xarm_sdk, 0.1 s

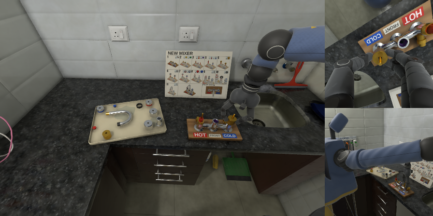R 557 -408 101, 0 2 -100, 64 77 2, 29, tips 0 -26 176, 15 26 178, -15 26 177. Base. Head -6 44. Camera 136 -15 620, 72 -7 -70, -10 -99 0
arm.set_servo_cartesian([556.8, -408.0, 100.9, 179.0, -0.8, 140.1])
arm.set_gripper_position(162)
arm.move_thumb(0.0, -25.7, 176.1)
arm.move_index(15.2, 26.0, 178.1)
arm.move_middle(-15.2, 25.6, 177.5)
base.move(0.0, 0.0, 0.0)
head.move(-5.9, 43.9)

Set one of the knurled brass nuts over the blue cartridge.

arm.set_servo_cartesian([556.0, -408.0, 99.4, 179.0, -0.9, 116.6])
arm.set_gripper_position(80)
arm.move_thumb(0.0, -13.4, 172.5)
arm.move_index(15.2, 14.4, 174.8)
arm.move_middle(-15.2, 15.0, 174.5)
head.move(-5.7, 43.9)
